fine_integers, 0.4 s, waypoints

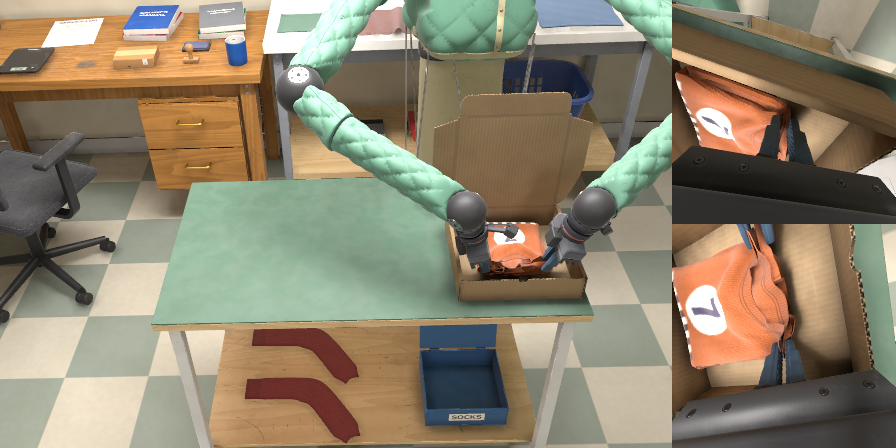R 811 -61 37, -20 30 -93, 98 1 -21, 7. L 810 83 38, -20 -31 -93, 98 1 -21, 13. Base. Camera 2058 -354 1165, -78 -3 -62, -1 100 -4
81063,-6111,3668,-19856,-19353,-979,657,81038,8350,3756,20928,21778,-5657,1263,0,0,0

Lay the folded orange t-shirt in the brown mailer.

81863,-6102,3268,-20085,-19659,-1241,2357,81840,8158,3356,20899,21631,-5119,2401,14,-36,1
